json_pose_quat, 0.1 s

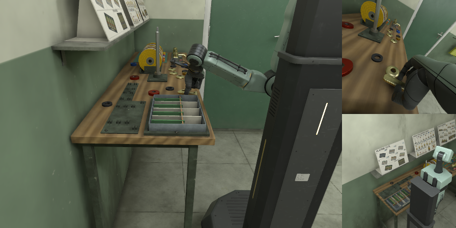R 265 380 11, 9 16 -98, 94 -33 4, 6, tips 23 36 129, 25 70 132, 8 52 77, -14 50 70. Base. Camera -821 479 407, 90 -1 -43, 0 -100 2
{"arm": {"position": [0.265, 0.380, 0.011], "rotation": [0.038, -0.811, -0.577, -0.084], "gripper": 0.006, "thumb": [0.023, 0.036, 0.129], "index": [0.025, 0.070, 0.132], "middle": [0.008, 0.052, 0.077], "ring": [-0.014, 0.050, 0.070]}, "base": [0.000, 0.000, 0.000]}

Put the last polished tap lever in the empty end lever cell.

{"arm": {"position": [0.249, 0.385, 0.034], "rotation": [0.045, -0.766, -0.635, -0.087], "gripper": 0.000, "thumb": [0.023, 0.048, 0.124], "index": [0.027, 0.057, 0.124], "middle": [0.008, 0.053, 0.076], "ring": [-0.014, 0.051, 0.068]}}
